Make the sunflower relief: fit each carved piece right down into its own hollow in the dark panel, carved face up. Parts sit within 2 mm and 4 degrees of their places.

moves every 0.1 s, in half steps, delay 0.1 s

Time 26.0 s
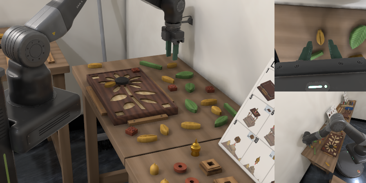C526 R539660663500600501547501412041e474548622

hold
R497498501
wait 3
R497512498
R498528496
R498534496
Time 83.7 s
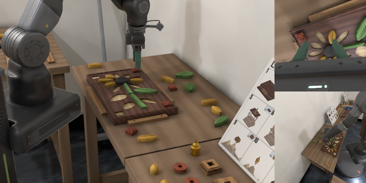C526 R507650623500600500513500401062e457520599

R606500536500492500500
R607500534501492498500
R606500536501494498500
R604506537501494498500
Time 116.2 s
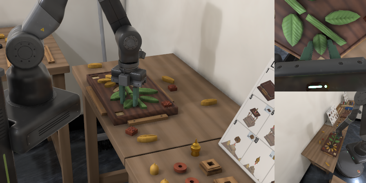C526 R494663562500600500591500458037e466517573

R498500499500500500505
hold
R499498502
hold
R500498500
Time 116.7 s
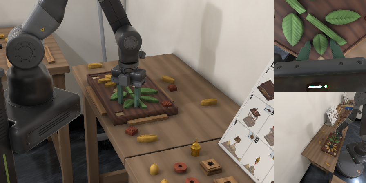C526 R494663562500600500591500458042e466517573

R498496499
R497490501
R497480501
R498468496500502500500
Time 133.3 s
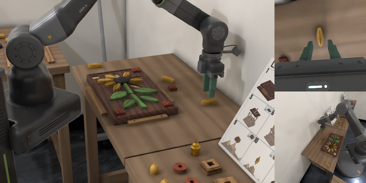C526 R565660575500600500526500403038e493542577

hold
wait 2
R496496500
hold
hold
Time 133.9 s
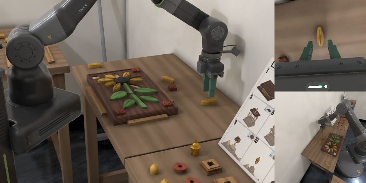C526 R564660575500600500526500403038e493541577

hold
R498514499
R497528498
R498534499
R498530499
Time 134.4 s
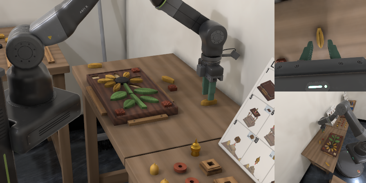C526 R564665575500600500526500403038e495544578

R498522499
R498512499500500500478
hold
R498500499
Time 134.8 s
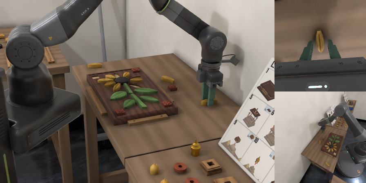C526 R565668575500600500526500403038e497546578

hold
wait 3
R497498501500500500494
hold
hold
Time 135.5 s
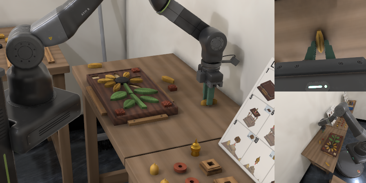C526 R564669575500600500526500403021e497546578

hold
R497480498
R496460500501498498500
R486432504501486498500
R476416509500472500500
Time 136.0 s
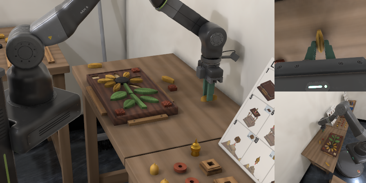C526 R563660576500600500530500405021e493541577

R460428514499456502500
R447454520499440502500
R439474525500434500500
R436484523500434500500
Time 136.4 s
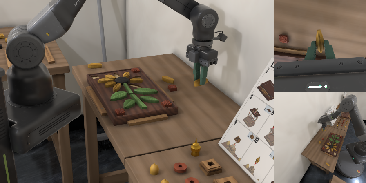C526 R553649580500600500566500425021e482530579

R435490525500434500500
R435494525500436500500
R435498525500436500500
R435498525500434500500
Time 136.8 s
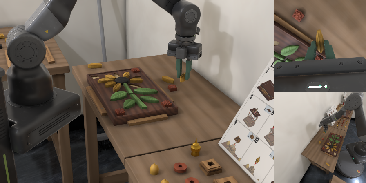C526 R539648585500600500594499466021e473524581

R435498525500434500500
R435498525500434500500
R435498525501434503500
R434498526501434503500
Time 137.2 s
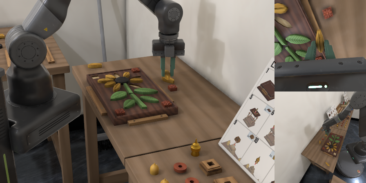C526 R525648591500600500599500517021e465519583

R435500525500434500500
R433502524500436500500
R435506525500436500500
R437512526500438500500
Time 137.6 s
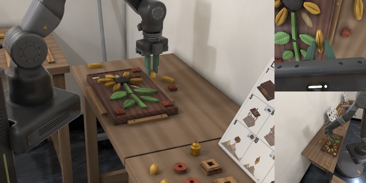C526 R511649597500600500578500562021e458515586

R439526525502448501500
R447538520502462501500
R468540512500480500500
R487532502
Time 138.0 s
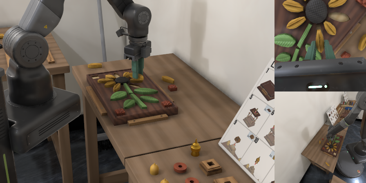C526 R501656601500600500557500582021e457517591

R498518499
hold
hold
hold
R497502501
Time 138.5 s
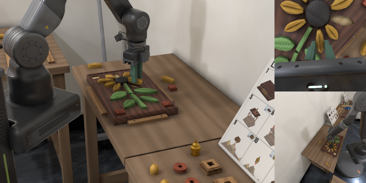C526 R500659601500600500557500582021e459518592

R497506501
R498510499
R498510499
R498510499
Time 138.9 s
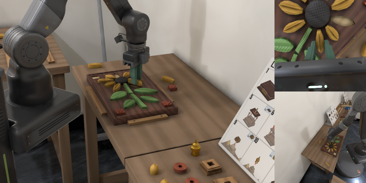C526 R500661601500600500557500582021e460519593

R498510499
R498510499
R498510499
R498508499
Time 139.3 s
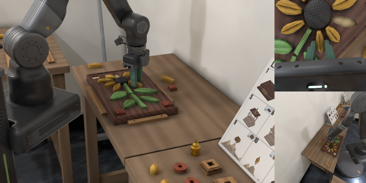C526 R500663601500600500557500582021e462521595

hold
hold
R498500499500500500514
R500498500500500500506
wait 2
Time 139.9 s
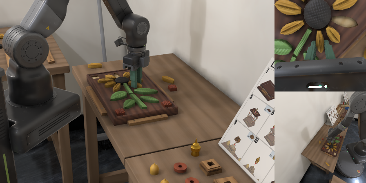C526 R501664601500600500557500582021e462521595

R497498501
hold
R498494499
R498490499
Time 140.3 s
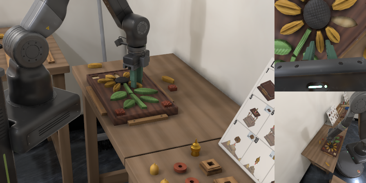C526 R500663601500600500557500582027e462521595

R498478499
R502464504
R521450519500504500500
R545444538500508500500
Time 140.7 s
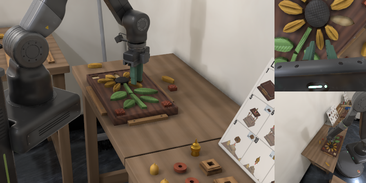C526 R501657602500600500557500582027e457517592

R566458557500510500500
R582478570500510500511
R587498573500512500500
R585512570500512500500
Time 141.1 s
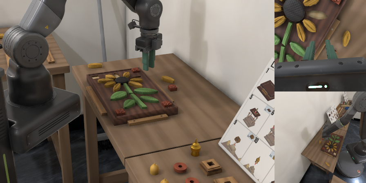C526 R517650615500600500563500578027e463522597

R568526558501510498500
R548538541501506498500
R523536520
R506528506
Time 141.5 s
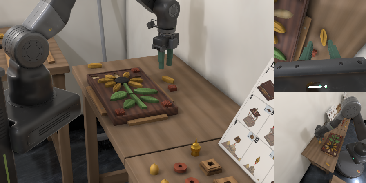C526 R531657626500600499568501573038e472531604

R497514501
hold
hold
R498498499
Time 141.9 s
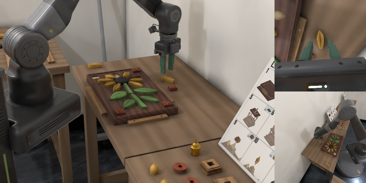C526 R531660627500600500568500573038e473532605

R498500499
R498512499500502500500
R501526498
R501532498
R498530499
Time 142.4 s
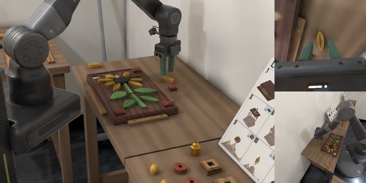C526 R532664627500600500568500573038e475535606

R496522500
R497510501500500500478
R498504499
R498502499
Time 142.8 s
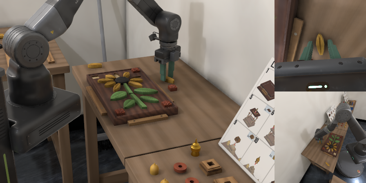C526 R532668627500600500568500573038e476537607

hold
hold
hold
R498498499501500498494
hold
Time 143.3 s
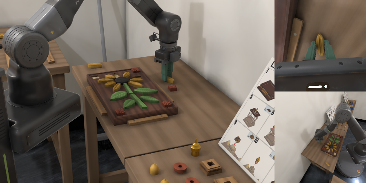C526 R532668627500600500568500573021e476537607

R498498499500500500500
hold
hold
R497482501
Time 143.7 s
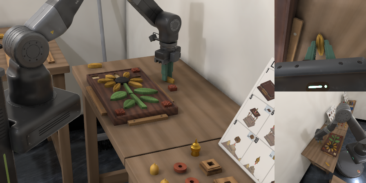C526 R532668627500600500568500573021e477537607

R496464500500502500500
R494442499500514500500
R490430497500530500500
R481436496500546500500
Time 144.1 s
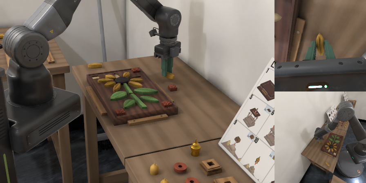C526 R531659627500600500574500567021e471531604

R472452496500558500500
R466466494500562500500
R458476492500562500500
R454484492500562500500
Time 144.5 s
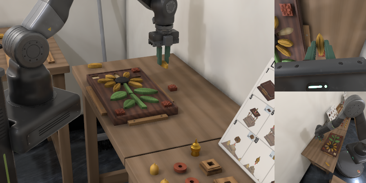C526 R525650626500600500595500530021e464524600

R452488491500564500500
R452494491500564500500
R452498491500562500500
R452500491502562501500
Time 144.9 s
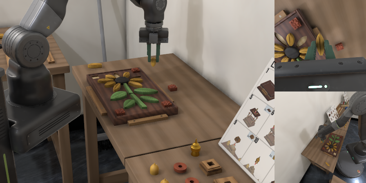C526 R515648624501600500598499482021e457520599

R450504490502564501500
R452510491499564502500
R456516493499560502500
R462526494500550500500
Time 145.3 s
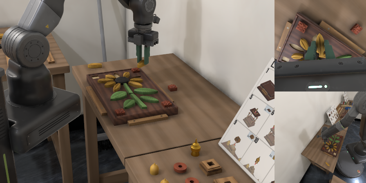C526 R505650622500600500579500438021e453518598

R472536493500540500500
R484536495500522500500
R494526499
R497514498
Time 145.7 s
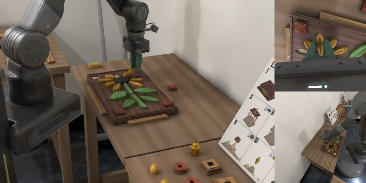C526 R500657621500600500561500421021e455520602

R498506499
hold
R498498499500502500500
hold
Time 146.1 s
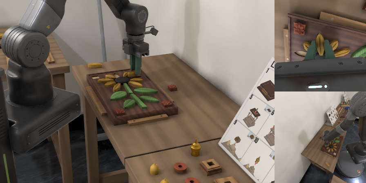C526 R500659621500600500561500421021e456521602

hold
hold
R500502500
R500508500501498498500
R498510499
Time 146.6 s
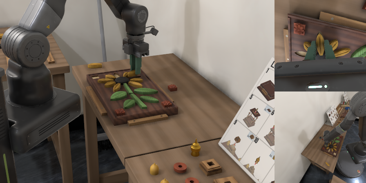C526 R500659621500600500561500421021e456521603

R498510499
R498510499
R498510499
R498510499
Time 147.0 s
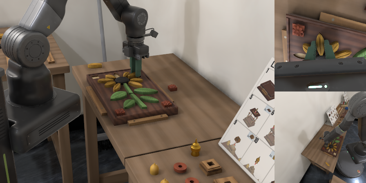C526 R500661621500600500562500421021e457522604

R498510499
hold
hold
hold
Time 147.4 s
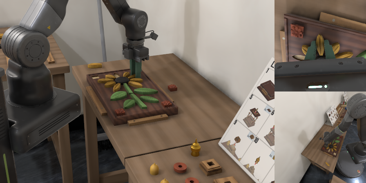C526 R500663621500600500562500421021e458523605

hold
R498500499500500500514
R498498499500500500506
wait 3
R500496500
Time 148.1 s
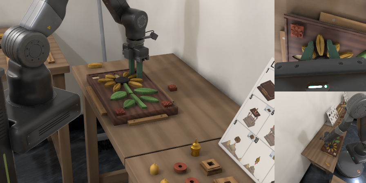C526 R500663621500600500562500421027e458523605

R500494500
R498490499
R498478499
R502466497500502500500
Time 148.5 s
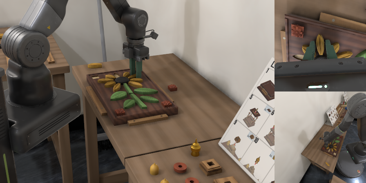C526 R500662621500600500562500421027e457522604

R524452486500508500500
R552444477500516500500
R580456465500524500500
R596478458500528500517
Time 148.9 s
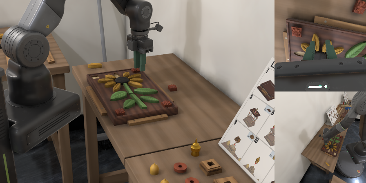C526 R508651618500600500554500416027e458519596

R604498456500530500500
R600512459500528500500
R579528467500522500500
R553538475498514499500
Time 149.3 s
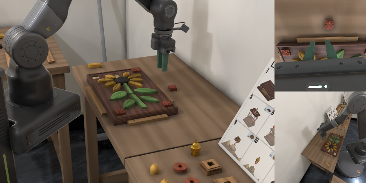C526 R530652609499600500535501406037e471526593

R526536487499508497500
R507528495
R498514499
hold
